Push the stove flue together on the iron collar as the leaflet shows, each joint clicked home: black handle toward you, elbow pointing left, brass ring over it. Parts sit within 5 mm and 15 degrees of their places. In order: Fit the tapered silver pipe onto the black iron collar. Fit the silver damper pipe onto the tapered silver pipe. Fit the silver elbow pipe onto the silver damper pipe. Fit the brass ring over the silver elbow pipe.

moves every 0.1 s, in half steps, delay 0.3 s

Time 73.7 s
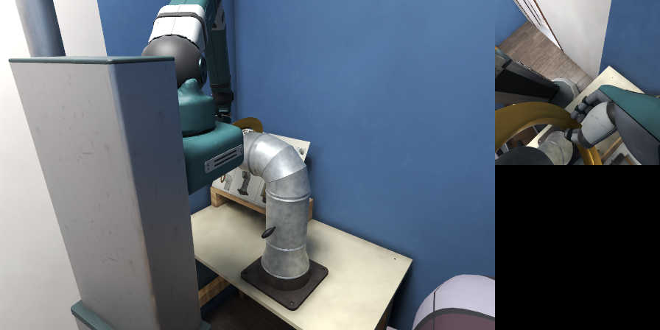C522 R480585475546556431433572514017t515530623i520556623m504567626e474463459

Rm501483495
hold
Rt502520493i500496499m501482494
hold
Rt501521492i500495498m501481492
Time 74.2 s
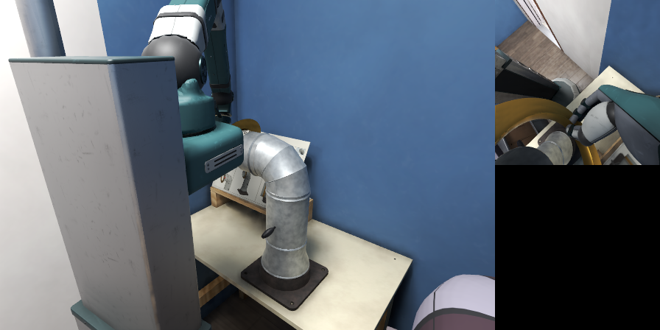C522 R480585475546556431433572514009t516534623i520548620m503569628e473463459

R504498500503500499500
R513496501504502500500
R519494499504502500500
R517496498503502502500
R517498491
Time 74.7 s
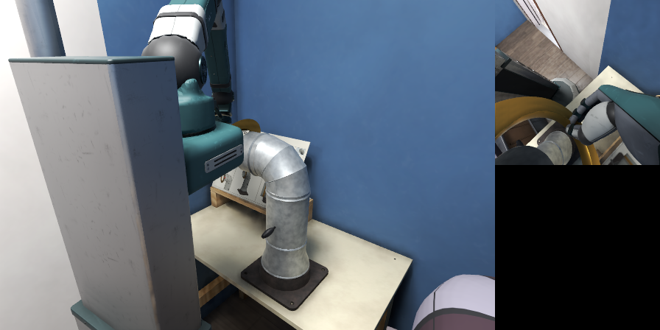C522 R482584475545557432432572516008t517534623i521548621m503568628e475462458

R516500484496500502500
R514502480492498505500
R512506479488498505500
R506510478480496507500
R500510477472494509500
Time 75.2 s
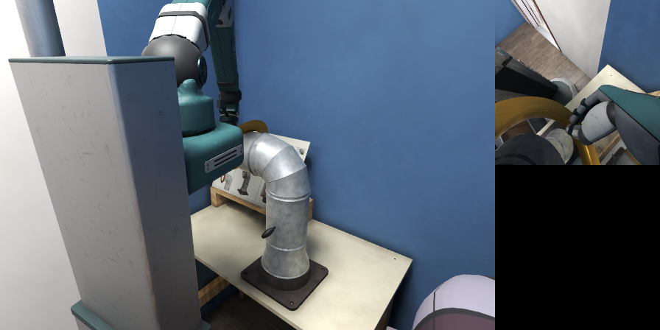C522 R487584472543558431431570515008t517534623i521548621m503567627e478462458

R498506480472494509500
R498504483477494507500
R498502483479494508500
R499500481479494508500
R500498484479494508500
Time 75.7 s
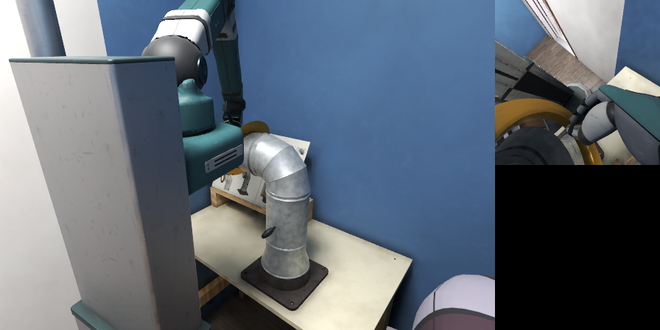C522 R487586467543546422425566497008t516534623i521548621m503567627e480471462

R500498484478494510500
R500498484478494510500t501522492i499494498m502483494
R500496484478496510500
R500496484480496511500t502522491i499491496m501495499
R499494486481496509500t503522491i500488495m500499501
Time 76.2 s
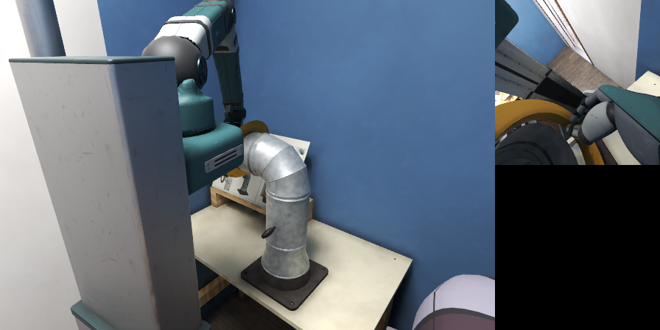C522 R487585463544535417420558482006t516535623i521548621m503564626e480477465

R498494487482496510500i500486493
R501494487481496512500
R501492487481496512500t504522491i497483491m500499500
R502490489482496510500
R503492490481496512500
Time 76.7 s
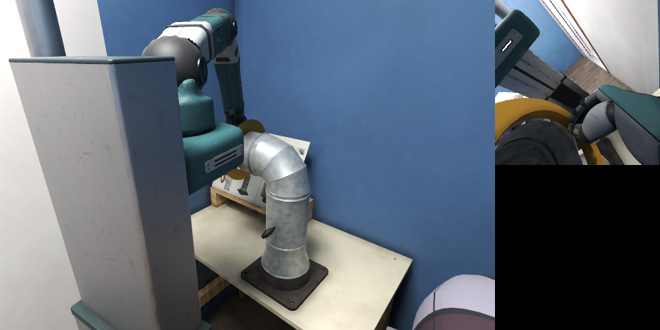C522 R487583459545522413416544468000t514538622i524550623m505555625e481486467

R502492492483498513500t505520492i497481490m499496499
R504492493487498511500
R507492492488500509500
R506494494491500507500t506520492i498479489m500497500
R504496493495500504500i498481490
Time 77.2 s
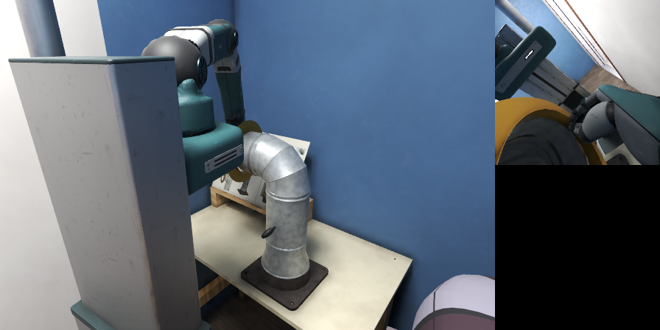C522 R487580456545514412413529460000t514539622i521551624m504555625e482492468

Rt507518492i498479489
R503498495
hold
hold
R503498499501500498500t507516493i498477487
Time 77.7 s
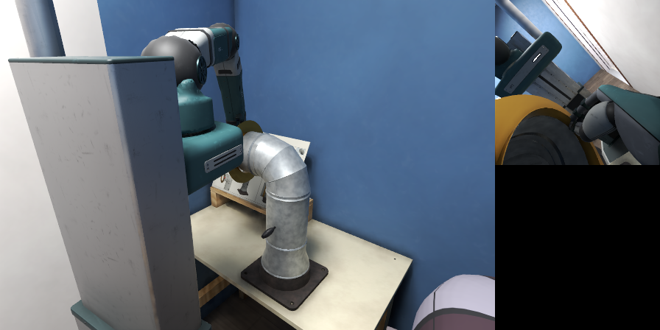C522 R488579456544512411412525459000t514542622i521553625m504556626e482493469

R501498503504500498500i498480490m500497499
R501496505
R504496505502500501500t505515494i498478489m500500499
R505500503507502500500i497477488
R506504501516502496500i498479489
R506506501520502493500
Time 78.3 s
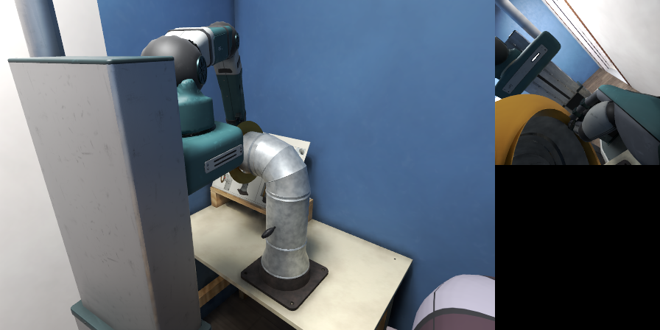C522 R488579456544513411412526460000t517542622i522553625m504554626e482492468

R506508501520502493500
R507508504520502493500t502513495m500498500
R508508502521504492500
R508510502525506489500
R510510503526506487500
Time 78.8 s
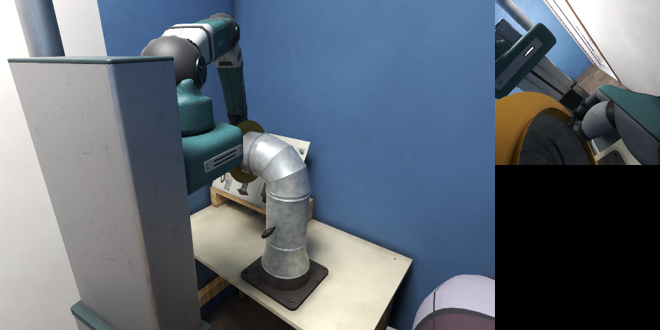C522 R489580458544523413413535466000t519543622i520553625m504556626e483485467

R508508502518504492500t501512495m500499500
hold
hold
R500500500504500498500
R498498499506500497500
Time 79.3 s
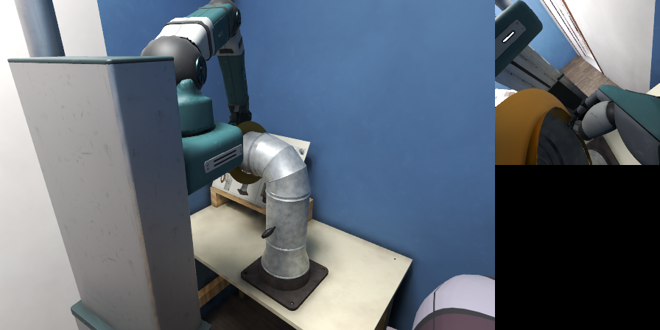C522 R490582459542534416415548476000t519544622i520554625m504556627e484479465

R498496499511498497500t501511496i499477488
R500496500514498499500
R502496501517498498500t502512495i499476487
R503498502521496501500i498478487
R505500503525494501500i498479488
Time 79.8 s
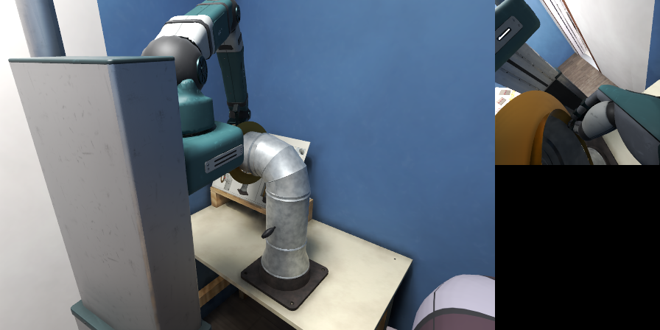C522 R489582459543538418416550479000t517542622i521553625m504556627e483474463

R506502506528494500500i498480489m500499499
R504500505519498499500
Rt501510496m501491494
hold
hold
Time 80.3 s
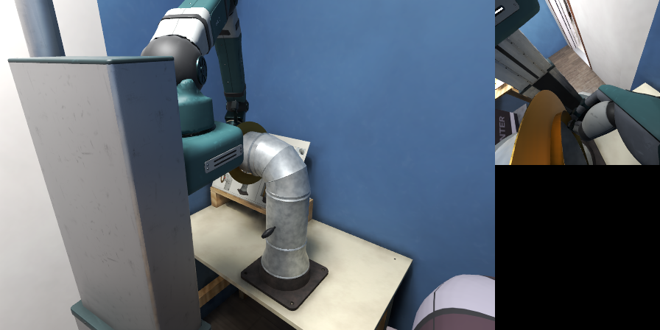C522 R490583459546553429417554486000t517542622i522552624m504555626e482465459

R505498503t501511496i497478488m500496498
R507498504
R506498506i498480489m500497499
R506498506
R508498507500502500500
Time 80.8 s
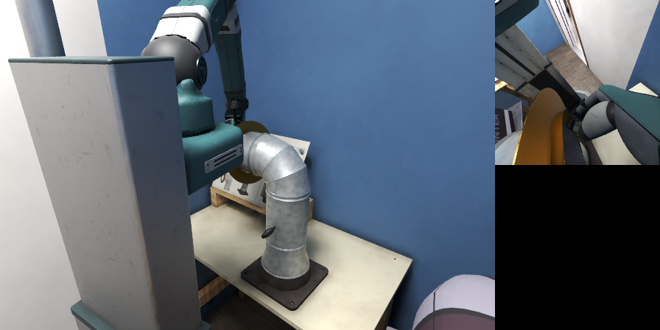C522 R490583460546554430417554487000t517542622i522552624m504551623e482465459

R507498509
Rt501509496i499479489
R505498508m500497499
Rt501508497m500498499
hold
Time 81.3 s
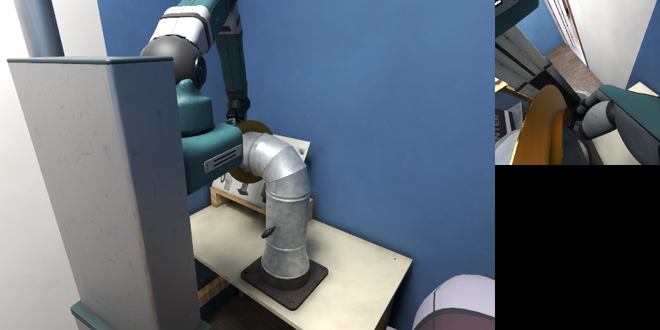C522 R491583460545554429417554488000t517543622i520554625m504551624e483465459

hold
R505498508504500500500
R507500509508500498500
R508504510513500498500m500498499
R511506513515502497500
R513508517519502495500i497477488m500499500
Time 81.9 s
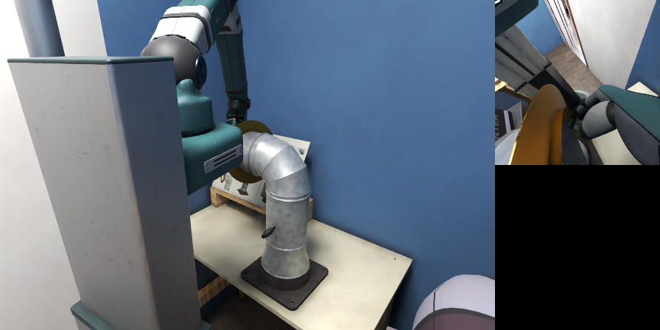C522 R491583460546555430417555489000t517544622i522554625m504552625e483464458

R513508517522502494500i497478489
R515506518522502494500t500503499i497477488m501495497
R513506510521502496500t502514493i498486494m501494496
R511504509521502496500
R510502511519502495500t500495503i500504501m499501502
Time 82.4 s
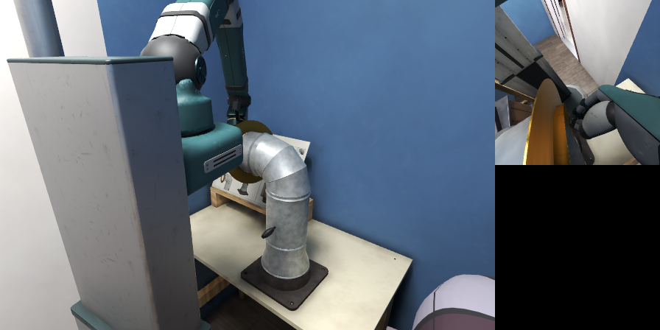C522 R493585463547563438419559499000t516546621i522550624m504551624e484459455

R508502510516502496500
R508502507514500496500t501496503i502501500
R505502503510500499500i501498499
R503500502505500499500t501508497i500491497m500496498
R502500501503500499500t502518492i499485494m501493496
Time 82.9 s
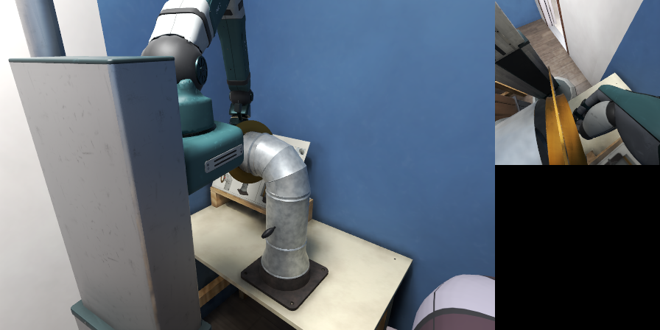C522 R496586466548571449421561511000t515543623i521555625m504550625e484455452

Rt503523489i498484493m501492496
Rt503521490i498485493
hold
Ri503484493
hold
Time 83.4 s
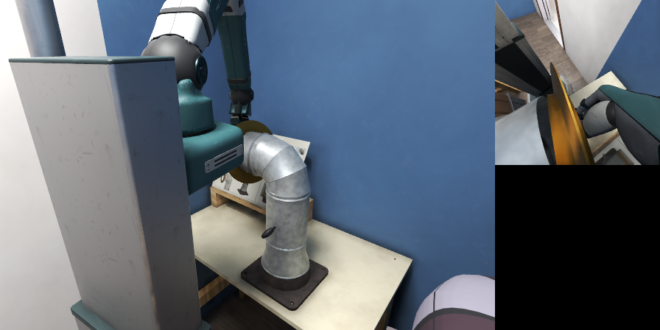C522 R496587466549573451422561513000t515545623i520552625m504548624e484454451

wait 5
R494492506500496500500t503515494i503488495m500500499
R488484512499490502500t501487503i503510503m499523505
R482470519495480504500t501458504i503542503m499547504
R477460524492474509500t499448501i501550499m499549501
R481456521491470511500t500457497i501539496m501532498
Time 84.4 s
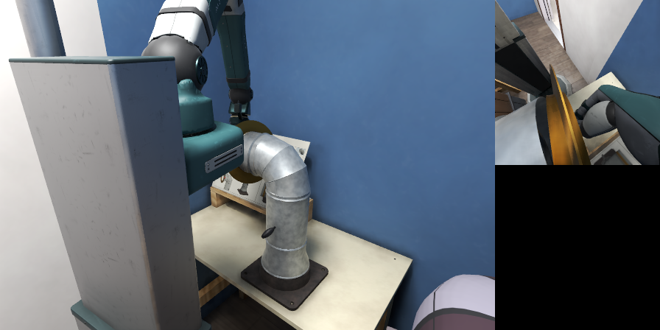C522 R495585468550573453421561510000t515544623i520554625m504553625e483453451

R489456514490468513500m501517496
R496458507486468515500m501508498
R501458503485470517500
R503462502487472518500
R503464502488474516500
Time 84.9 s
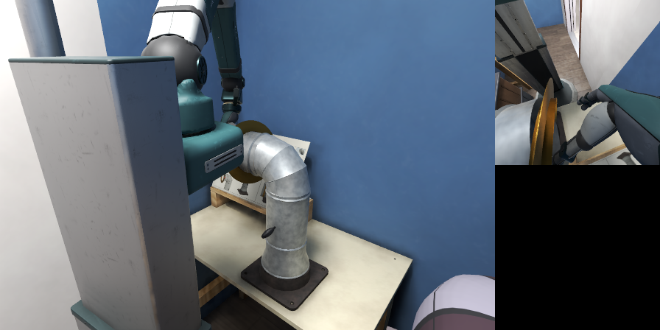C522 R492575472554574461416553486096t515490624i521605625m504604626e479451449

R502466501488476516500
R502470501489480514500
R502474501492482514500
R502478501493486512500
R502482501495488509500
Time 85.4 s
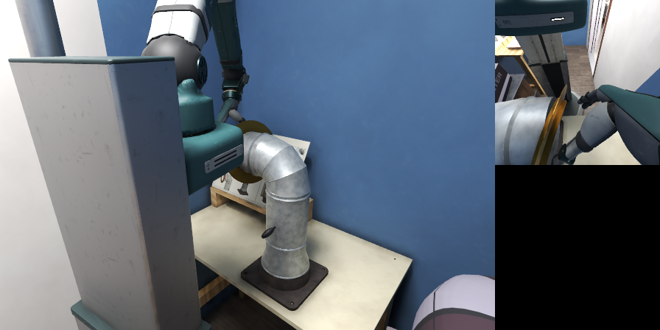C522 R492565473551579465416537459096t515488623i521606624m504606625e478449448

R500486500496490507500
R500488500497494505500
R500492500498496503500
hold
hold
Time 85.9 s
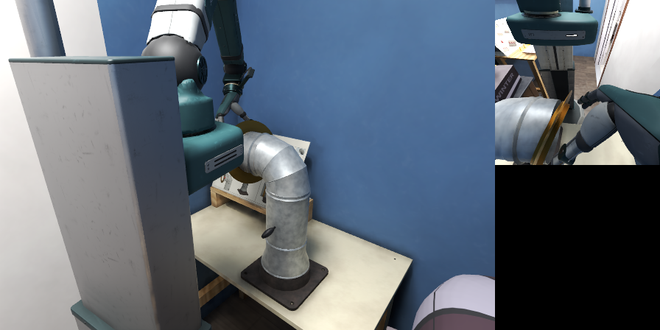C522 R493560473548582467419527448096t515488623i521606624m504606625e479448447

hold
R503498495497500501500
R509498489498500503500
R511496486
R510496483502500504500
R508494486
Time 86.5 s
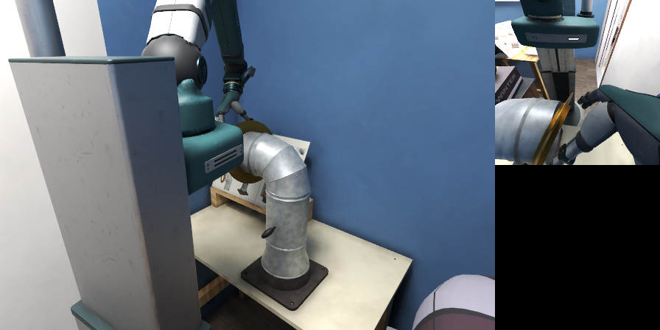C522 R493559472547582467419524447096t515488623i521606624m504606625e479448447

R508494491499502502500
R508494495496506500500
R506496497492506498500
R504496498492506498500
R505496496494504499500t502499500
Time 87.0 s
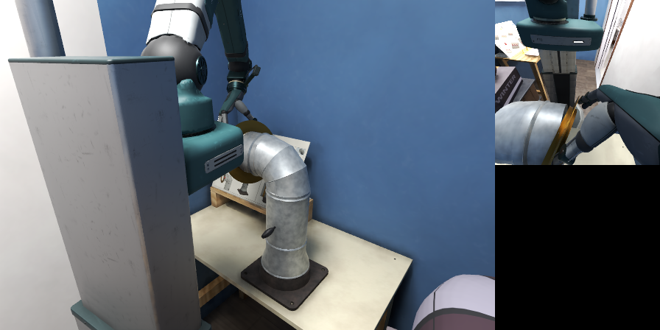C522 R496558469545583466418523448096t514488623i521606624m504606625e481446445

Rt503499500
R504498498498502499500t504498500
Rt505498500
Rt506498500
Rt506497500
